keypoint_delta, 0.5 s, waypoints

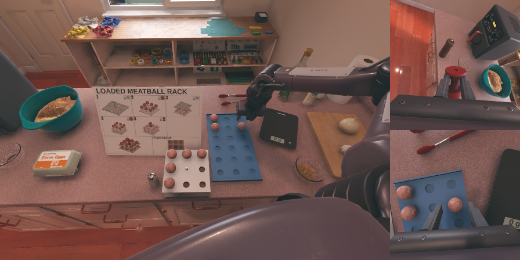R 232 607 530, 2 95 30, 100 0 -6, 52. L -632 344 116, -63 67 39, 16 -38 91, 21. Base. Head -23 53. Camera 691, 0 80 60, 100 0 0

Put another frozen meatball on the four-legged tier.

R498559500501500500500500498 L500500500498504490502496511 B500500500
